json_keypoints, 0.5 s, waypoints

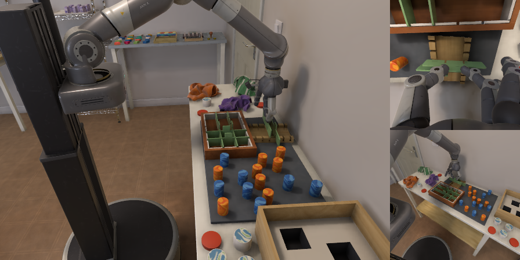R 722 -82 923, 1 0 -100, 30 95 0, 25, tips 0 -26 175, 30 108 169, 0 23 177, -30 108 170. Camera 198 -930 1453, 20 82 -53, 97 -26 -4
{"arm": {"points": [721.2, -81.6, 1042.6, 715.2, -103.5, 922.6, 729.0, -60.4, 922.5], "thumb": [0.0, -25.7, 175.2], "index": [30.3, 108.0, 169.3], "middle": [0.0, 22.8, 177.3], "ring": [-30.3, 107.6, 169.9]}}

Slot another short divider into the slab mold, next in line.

{"arm": {"points": [675.6, -66.5, 1092.5, 663.4, -80.4, 973.0, 684.1, -57.6, 972.2], "thumb": [0.0, -17.4, 172.7], "index": [30.3, 98.0, 175.6], "middle": [0.0, 10.0, 172.8], "ring": [-30.3, 99.2, 175.2]}}
